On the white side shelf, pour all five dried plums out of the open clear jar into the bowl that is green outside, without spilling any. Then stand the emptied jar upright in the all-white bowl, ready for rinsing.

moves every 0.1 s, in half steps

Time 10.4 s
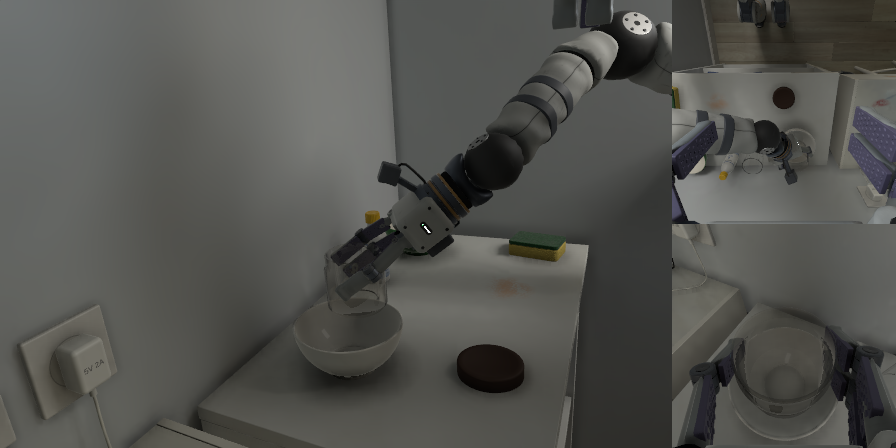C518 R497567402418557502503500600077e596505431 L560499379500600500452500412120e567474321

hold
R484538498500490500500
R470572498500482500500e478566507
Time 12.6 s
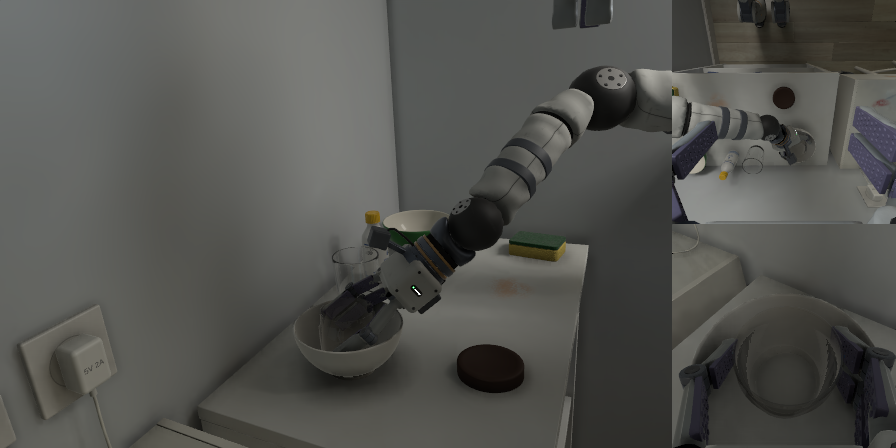C518 R493588401419558495494500600087e592522432 L560499379500600500452500412120e567474321

R523438502
R537424502e527430528
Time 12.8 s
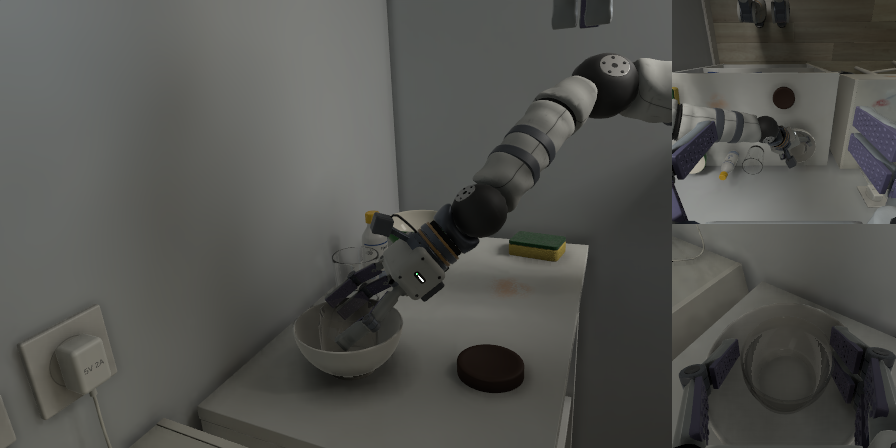C518 R495582401419558495494500600087e593516433 L560499379500600500452500412120e567474321

R553420504500500500500e534426538
R563424505
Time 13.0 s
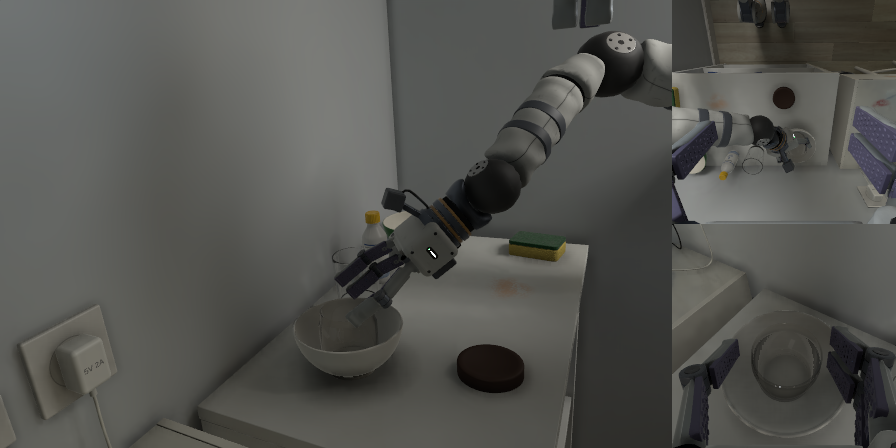C518 R499574401418558495494500600087e596509437 L560499379500600500452500412120e567474321

R570432505
R573446503
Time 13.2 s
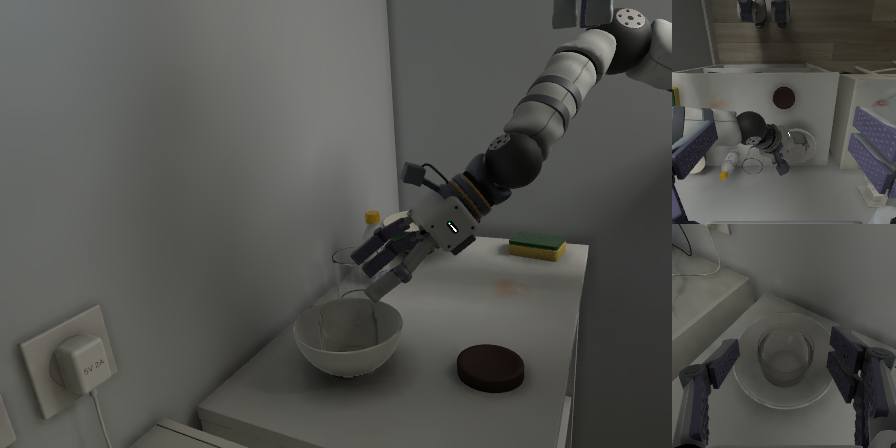C518 R506567402418557495494500600087e601502441 L560499379500600500452500412120e567474321

R557462504
R532480501
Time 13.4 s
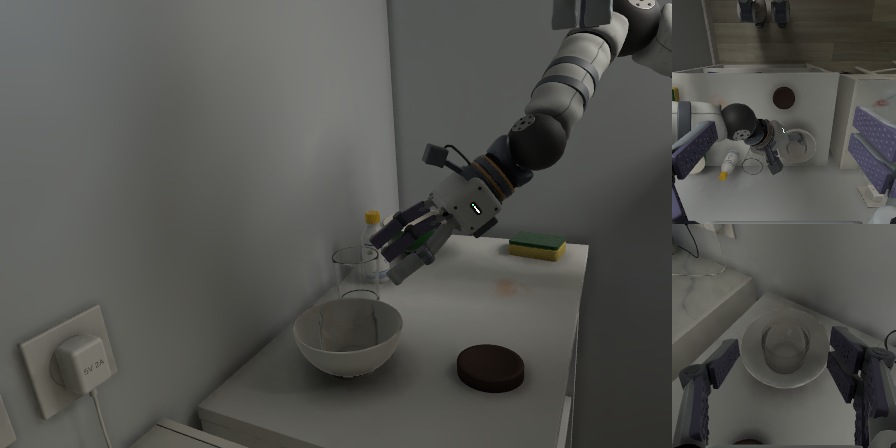C518 R511563402418557495494500600087e605497443 L560499379500600500452500412120e566474321

hold
hold
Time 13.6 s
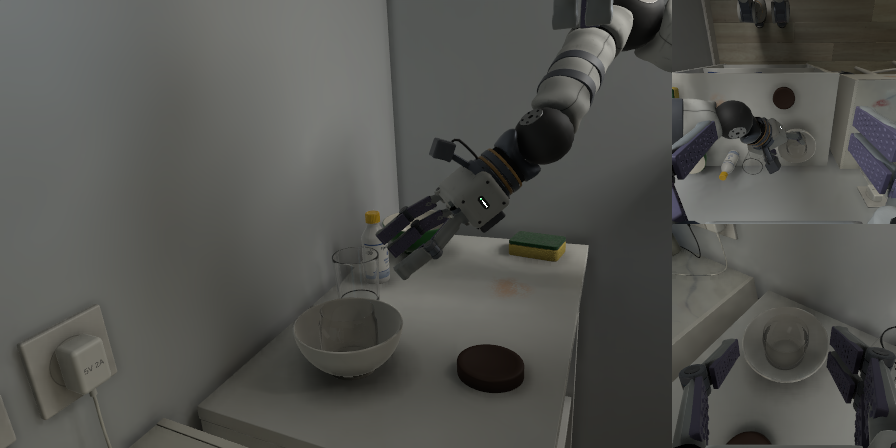C518 R514562402418557495494500600087e606496444 L560499379500600500452500412120e566474321

hold
hold
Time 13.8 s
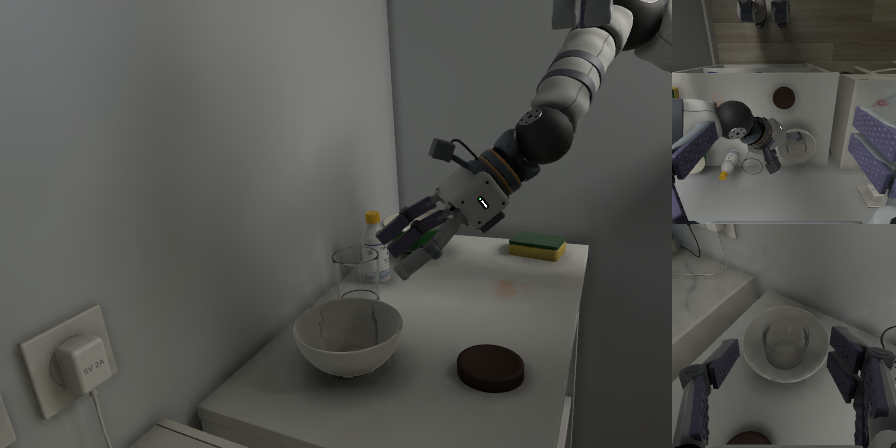C518 R514562402418558495494500600087e606496444 L560499379500600500452500412120e567474321

hold
hold
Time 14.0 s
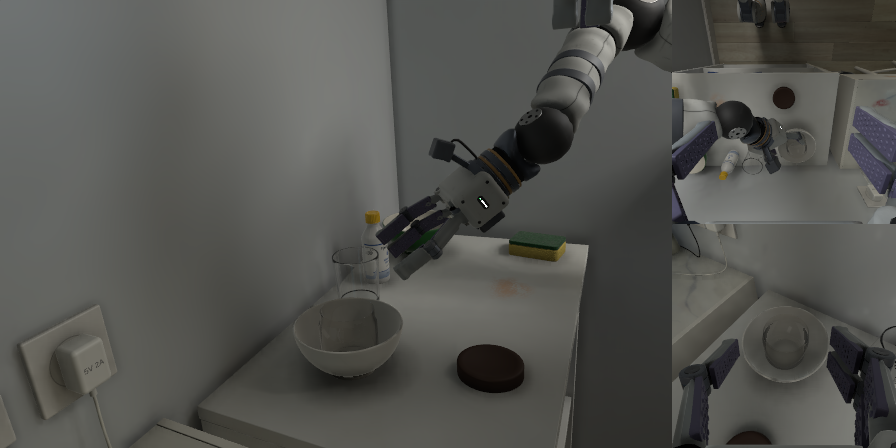C518 R514562402418558495494500600087e606496444 L560499379500600500452500412120e567474321

hold
hold
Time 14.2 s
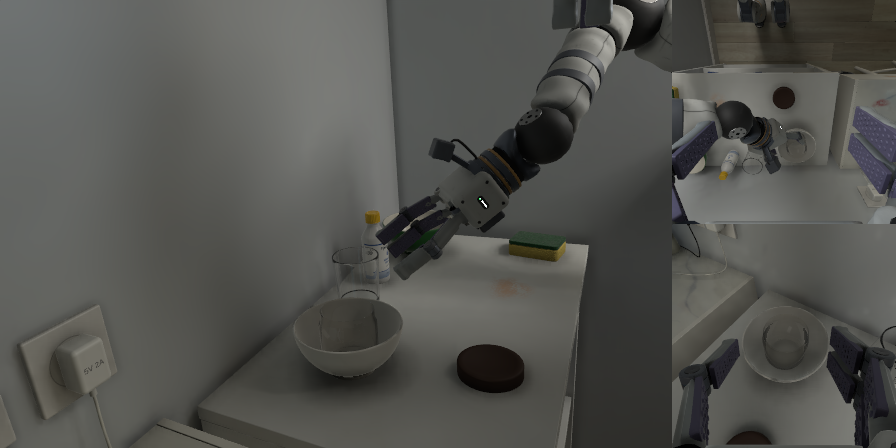C518 R514562402419558495494500600087e606496444 L560499379500600500452500412120e567474321

hold
hold
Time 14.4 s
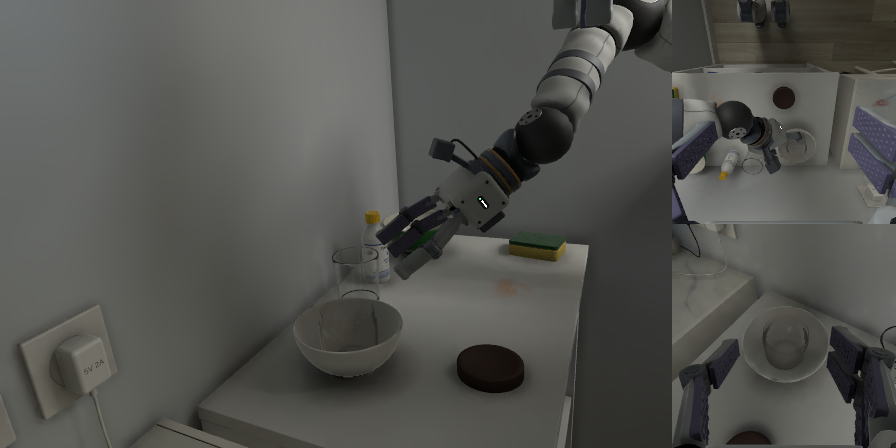C518 R514562402418558495494500600087e606496444 L560499379500600500452500412120e567474321

done
